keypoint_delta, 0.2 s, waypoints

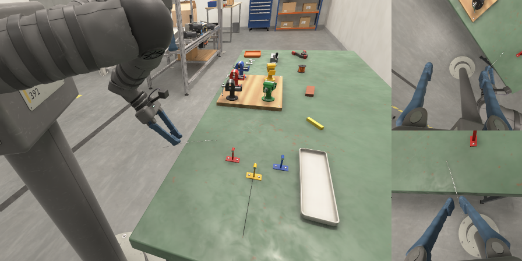R -100 434 606, 56 83 -7, -14 0 -99, 14. L -120 168 861, 0 100 0, 37 0 -93, 124. Camera 449, -4 55 83, 100 7 0

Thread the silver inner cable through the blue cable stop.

R500502500500500501501500501 L500500500499500500499500500
